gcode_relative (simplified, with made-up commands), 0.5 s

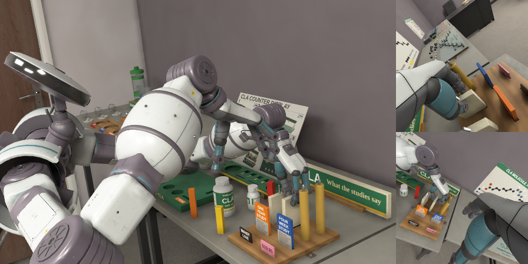R 616 -329 333, 0 0 -100, 97 26 0, 119, tips 21 -14 152, 30 130 154, 6 130 155. L 805 -127 112, 0 0 -100, -37 93 0, 8, tips 22 -45 152, 33 -74 154, 9 -73 154. Base. Camera 367 -1384 744, 13 95 -29, 98 -17 -10

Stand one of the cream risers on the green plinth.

T2 G91 G1 X-8.5 Y16.6 Z104.7 A0.0 B0.0 C0.0 S0.6
T2 M100 (index) -0.2 1.1 -0.3
